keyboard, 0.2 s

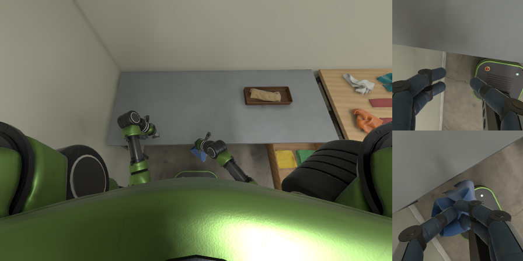R 35 889 230, 0 99 17, 91 7 -40, 0, tips 0 -9 145, 12 5 146, -12 6 145. L -285 820 277, -24 97 0, 97 24 2, 34, tips 0 26 146, 12 -25 146, -12 -25 147. Base. Head 0 69. Camera 1802, 0 93 36, 100 0 0

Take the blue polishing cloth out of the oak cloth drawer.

R> d3 f17 w13 k1 e1
